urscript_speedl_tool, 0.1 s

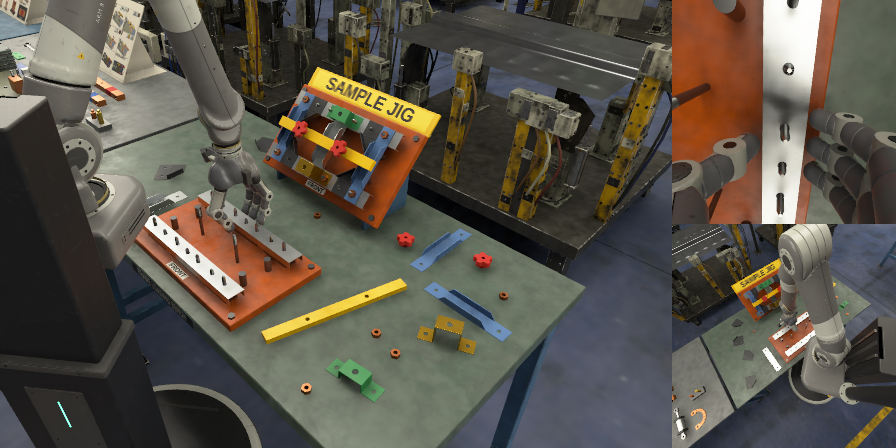R -219 755 1029, 6 100 0, 71 -4 70, 46, tips 0 -36 176, 30 33 178, 0 33 178, -30 33 178. Base. Camera 812, 1 60 80, 100 -1 0

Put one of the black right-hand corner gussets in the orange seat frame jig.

speedl(in_tool([0.000, 0.000, 0.000, 0.00, 0.00, 0.00]), a=5)
rq_move(173)
set_thumb([0.000, 0.000, 0.000])
set_index([0.000, 0.000, 0.000])
set_middle([0.000, 0.000, 0.000])
set_ring([0.000, 0.000, 0.000])
set_base([0.000, 0.000, 0.00])
